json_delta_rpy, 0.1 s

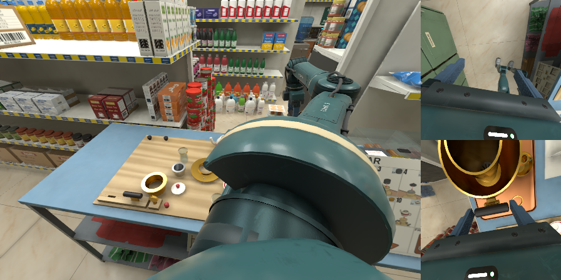R 28 -829 1030, -20 -6 -98, -30 95 0, 79. L 452 369 1133, 0 0 -100, 0 -100 0, 110. Base. Head -63 38. Camera 69 -77 1387, 36 -70 -62, -89 -46 0

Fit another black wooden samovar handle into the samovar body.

{"right": {"position": {"x": 0.4, "y": -0.5, "z": 10.2}}}
